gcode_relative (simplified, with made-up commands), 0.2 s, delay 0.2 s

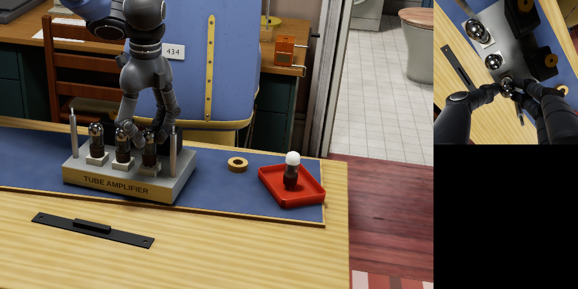R 669 -75 149, -1 1 -100, -68 73 1, 18, tips 0 -21 175, 15 21 177, -15 19 177. Camera 1725 33 725, -87 3 -49, 1 100 5

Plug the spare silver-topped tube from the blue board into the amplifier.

G91 G1 X1.7 Y0.5 Z-2.0 A0.0 B0.0 C0.0 S3.4
M100 (thumb) 0.0 4.1 -2.3
M100 (index) 0.0 -3.6 -1.6
M100 (middle) 0.0 -3.2 -1.4
